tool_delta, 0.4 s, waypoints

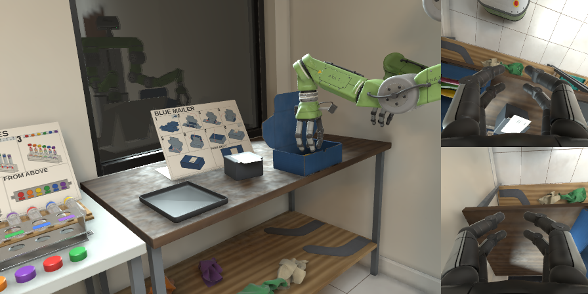R 698 289 1450, -10 99 13, -79 0 -61, 31, tips 19 -24 147, 18 23 146, -18 24 147, -18 -23 147. L 284 280 1075, 3 100 -4, -60 -1 -80, 32, tips 18 24 146, 18 -24 147, -18 -24 146, -18 24 146. Base. Camera 426, -2 24 97, 100 7 0

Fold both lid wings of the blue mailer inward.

R452553477492496468501t500500501i500500500m500500500r500500500 L440475462507489550500i500500500m500501500r500500500 B500500500
